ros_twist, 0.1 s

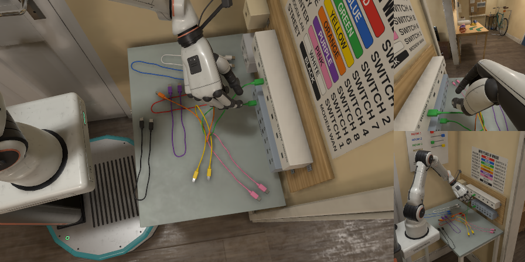R 632 26 247, 60 -21 -77, -35 -93 -2, 3, tips 20 49 176, 23 85 178, 9 61 98, -14 58 88, -31 55 79. Camera 451 -270 920, 7 32 -95, 97 -24 -1

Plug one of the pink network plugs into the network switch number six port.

twist: {linear: {x: -0.001, y: -0.235, z: -0.163}, angular: {x: -0.09, y: -0.02, z: -0.33}}
gripper: {position: 0.007}
thumb: {thumb_x: 0.000, thumb_y: 0.000, thumb_z: 0.000}
index: {index_x: 0.001, index_y: 0.013, index_z: 0.004}
middle: {middle_x: -0.005, middle_y: 0.002, middle_z: 0.017}
ring: {ring_x: 0.000, ring_y: 0.008, ring_z: 0.017}
little: {little_x: 0.001, little_y: 0.004, little_z: 0.015}
